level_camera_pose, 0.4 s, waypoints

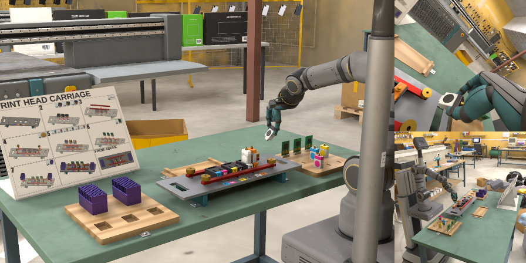R 232 413 1541, -5 99 13, -32 -14 94, 15, tips 15 19 104, 13 55 105, 6 38 53. Base. Camera 1390, 0 26 97, 100 1 0
R558603635495599513468486594015t500500500i500500500m500500500 B500500500

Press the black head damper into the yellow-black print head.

R535597618532591525449494586000t502527490i504475489
